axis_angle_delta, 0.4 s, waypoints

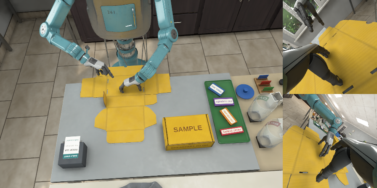R 452 -104 885, 19 29 -94, 47 81 35, 70, tips 16 -12 123, 15 101 125, 6 44 74. L 511 39 797, 2 -2 -100, 3 100 -2, 95, tips 15 8 124, 21 -106 124, 5 -98 126. Base. Camera 1277 121 1950, -54 -2 -84, 5 100 -5

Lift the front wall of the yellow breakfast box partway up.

right position: -9.0 1.3 -0.9; rotation: 0.68 -0.38 -0.63 12.6; gripper: 7.0; thumb: -0.1 0.0 0.0; index: 0.0 0.5 -0.2; middle: 0.0 0.0 0.0
left position: -0.5 0.8 -2.1; rotation: 0.95 0.31 0.01 4.4; gripper: 9.6; thumb: 0.0 0.4 -0.1; index: 0.0 -0.1 0.0; middle: 0.0 -0.1 0.3
base: 0.0 0.0 0.0
